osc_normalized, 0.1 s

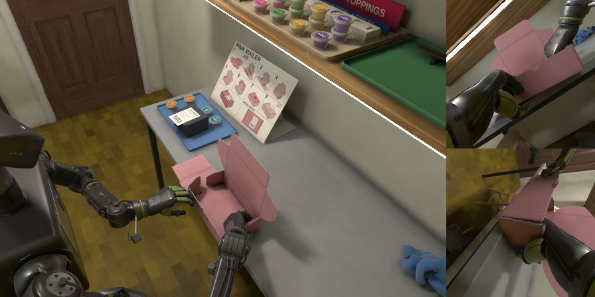R 571 -127 821, 69 0 -72, -3 100 -2, 6, tips 13 35 124, 21 55 124, 4 56 124, -12 54 121, -27 60 109. L 436 41 843, 73 -9 -67, -67 9 -74, 29, tips 15 -24 124, 21 -69 125, 4 -67 125, -13 -70 121, -27 -72 109. Base. Camera 188 -631 1775, 37 63 -68, 87 -50 0

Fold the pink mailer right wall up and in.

[0.000, 0.000, 0.000, 0.000, 0.000, 0.000, 1.00, 0.000, 0.000, 0.000, 0.000, 0.000, 0.000, 0.000, 0.000, 0.000, 0.000, 0.000, 0.000, 0.000, 0.000, 0.000, 0.004, -0.001, 0.000, 0.000, 0.000, 0.000, 0.36, 0.000, 0.000, 0.000, 0.000, 0.000, 0.000, 0.003, -0.007, 0.002, 0.000, 0.000, 0.000, 0.000, 0.000, 0.000, 0.000, 0.000, 0.000]
